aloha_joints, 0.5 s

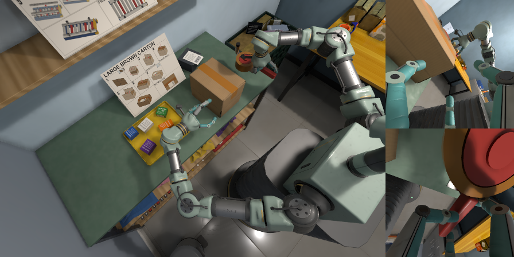R joints 107 35 -109 80 -124 121 -89, 548 -302 964, -9 -27 -96, 0 -96 27, 81, tips 0 10 124, 37 37 147, -72 43 146. L joints 65 44 -61 79 -53 72 -98, 560 108 1015, 2 -99 -14, 0 -14 99, 104, tips 0 60 147, 52 -30 146, -52 -30 147. Torso joints 306. Base. Camera 260 432 1782, 33 -24 -91, -68 -73 -5
[1.133, 0.764, -1.063, 1.375, -0.926, 1.265, -1.707, 0.73, 0.000, 0.060, 0.147, 0.052, -0.030, 0.146, -0.052, -0.030, 0.147, 1.865, 0.617, -1.903, 1.397, -2.169, 2.110, -1.558, 0.57, 0.000, 0.010, 0.124, 0.037, 0.037, 0.147, -0.072, 0.043, 0.146, 0.306, 0.000, 0.000, 0.000]

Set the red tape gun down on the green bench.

[1.129, 0.779, -1.058, 1.407, -0.922, 1.249, -1.696, 0.74, 0.000, 0.060, 0.147, 0.052, -0.030, 0.146, -0.051, -0.030, 0.147, 1.876, 0.635, -1.894, 1.441, -2.176, 2.112, -1.529, 0.47, 0.000, 0.025, 0.105, 0.031, 0.010, 0.146, -0.070, 0.029, 0.149, 0.306, 0.085, -0.030, -0.003]
